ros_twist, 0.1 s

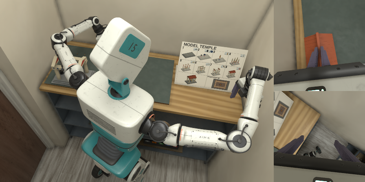R 442 -492 1119, 7 -6 -100, -64 -76 0, 128. L 522 431 960, 18 -40 -90, -91 -41 0, 12. Base. Camera -369 -391 2030, 51 34 -79, 57 -82 2

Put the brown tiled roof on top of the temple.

right_twist: {linear: {x: 0.000, y: 0.000, z: 0.000}, angular: {x: 0.00, y: 0.00, z: 0.00}}
right_gripper: {position: 0.128}
left_twist: {linear: {x: -0.005, y: 0.003, z: 0.205}, angular: {x: 0.00, y: 0.00, z: 0.00}}
left_gripper: {position: 0.000}
cmd_vel: {linear: {x: 0.000, y: 0.000}, angular: {z: 0.00}}
